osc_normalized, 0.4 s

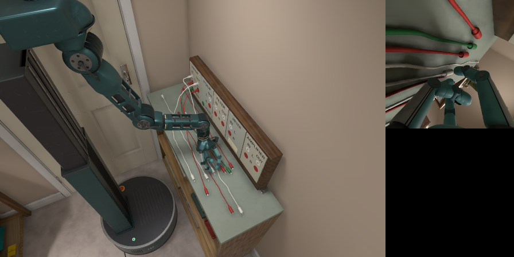R 445 -228 868, -1 -76 -64, -1 -64 76, 28, tips 0 30 107, 16 9 152, -16 9 152. Base. Camera 151 -727 1864, 23 59 -77, 92 -39 -2

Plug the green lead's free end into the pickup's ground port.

[0.268, -0.134, 0.192, -0.003, 0.010, 0.342, 0.63, 0.000, 0.000, 0.000, 0.000, 0.000, 0.000, 0.000, 0.000, 0.000, 0.000, 0.000, 0.000]
